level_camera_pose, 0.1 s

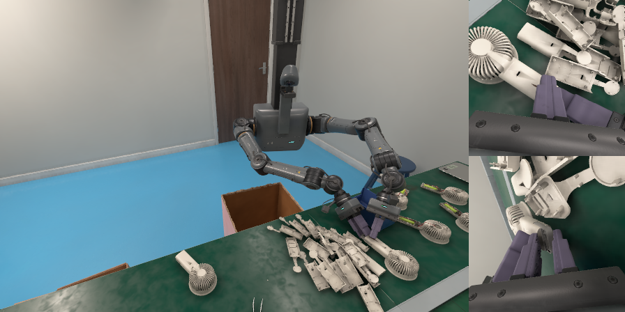R 468 678 596, 36 50 -79, -21 86 45, 21. L 481 655 567, -42 75 -51, -77 1 64, 0. Base. Camera 1452, -2 48 87, 100 3 0
R617669399536550421479586545021 L620664392458575449423501564000 B500500500

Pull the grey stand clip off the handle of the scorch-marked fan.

R617667398536548420480588544020 L620668392459577451424500564000
